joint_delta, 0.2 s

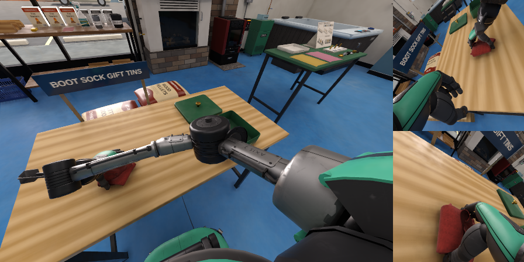R joints 75 -8 -94 79 32 -96 106, 449 158 12, 2 -1 -100, 95 -30 2, 96, tips 15 -9 123, 21 101 125, 4 106 124, -13 104 122, -28 101 104. L joints 14 96 -17 94 130 -60 -66, 446 436 131, 1 0 -100, -57 82 -1, 28, tips 15 -25 124, 21 -68 125, 4 -68 125, -13 -69 122, -27 -71 109. Torso joints 236. Base. Camera 136 -31 487, 62 -28 -73, -36 -93 5

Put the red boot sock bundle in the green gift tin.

R498502505498506503496473t500517501i500487500m500486501r500488500l500490505 L499498502499498498501501t500500500i500499499l500500500 B500500500
